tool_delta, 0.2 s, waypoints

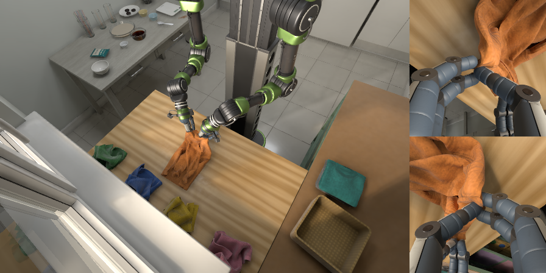R -132 908 613, 19 98 -12, -1 12 99, 0, tips 0 -4 142, 12 7 146, -12 4 145. L -47 905 563, -17 98 13, -94 -12 -31, 0, tips 0 4 142, 12 -9 145, -12 -4 144. Base. Camera 1833, -6 85 53, 100 7 0

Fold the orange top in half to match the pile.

R519466482505500501500t500503499i500494498m500497499 L522532481496501498500t500498499i500504498m500502499 B500500500
